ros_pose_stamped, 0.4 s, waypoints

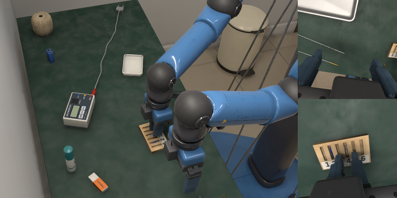R 443 38 31, 0 0 -100, 6 -100 0, 18. L 470 271 176, 0 0 -100, 0 -100 0, 94. Camera 741 718 998, -24 -62 -75, -95 32 5
right_pose: {position: {x: 0.4430, y: 0.0381, z: 0.0309}, orientation: {x: -1.000, y: -0.030, z: -0.001, w: 0.001}}
right_gripper: {position: 0.0180}
left_pose: {position: {x: 0.4704, y: 0.2714, z: 0.1763}, orientation: {x: 1.000, y: 0.000, z: 0.000, w: 0.000}}
left_gripper: {position: 0.0940}

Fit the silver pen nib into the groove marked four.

right_pose: {position: {x: 0.4428, y: 0.0379, z: 0.0787}, orientation: {x: -1.000, y: -0.030, z: 0.000, w: 0.001}}
left_pose: {position: {x: 0.4705, y: 0.2711, z: 0.1763}, orientation: {x: 1.000, y: 0.000, z: 0.000, w: 0.000}}
